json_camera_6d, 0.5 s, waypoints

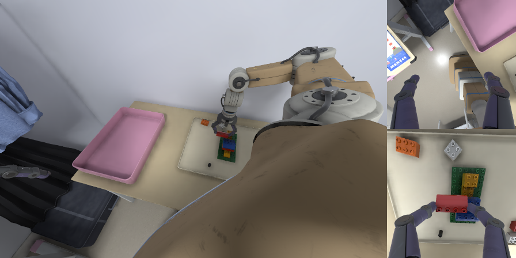R 158 21 696, 0 62 79, 97 20 -15, 57, tips 0 -37 146, 0 37 146. L -408 146 269, 0 63 78, 71 -55 44, 126, tips 0 75 146, 0 -74 147. Base. Head -45 51. Camera 1391, 0 -63 -78
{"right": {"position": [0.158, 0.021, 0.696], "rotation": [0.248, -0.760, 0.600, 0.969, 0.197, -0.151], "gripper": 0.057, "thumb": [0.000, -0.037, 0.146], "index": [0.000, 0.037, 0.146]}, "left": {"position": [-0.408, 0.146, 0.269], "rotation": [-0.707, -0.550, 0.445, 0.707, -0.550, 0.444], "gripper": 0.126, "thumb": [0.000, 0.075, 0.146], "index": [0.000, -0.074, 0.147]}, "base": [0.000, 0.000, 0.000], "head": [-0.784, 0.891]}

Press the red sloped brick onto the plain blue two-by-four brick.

{"right": {"position": [0.196, 0.044, 0.679], "rotation": [0.249, -0.754, 0.608, 0.969, 0.194, -0.155], "gripper": 0.042, "thumb": [0.000, -0.005, 0.136], "index": [0.000, -0.009, 0.128]}, "left": {"position": [-0.409, 0.146, 0.270], "rotation": [-0.707, -0.550, 0.445, 0.708, -0.549, 0.444], "gripper": 0.126, "thumb": [0.000, 0.075, 0.146], "index": [0.000, -0.074, 0.147]}, "base": [0.000, 0.000, 0.000], "head": [-0.784, 0.890]}
